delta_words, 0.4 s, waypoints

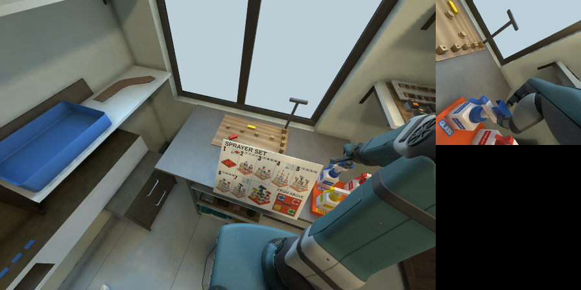R 551 597 364, 32 94 -12, 35 0 94, 7, tips 16 32 124, 16 62 125, 7 45 63. Base. Camera 825, 0 79 61, 100 0 0

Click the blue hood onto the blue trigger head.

R right 2 down 17 near 2 tipaway 2 cw 3 tipleft 1 close 7t502517495i503483494m500500500 B500500500
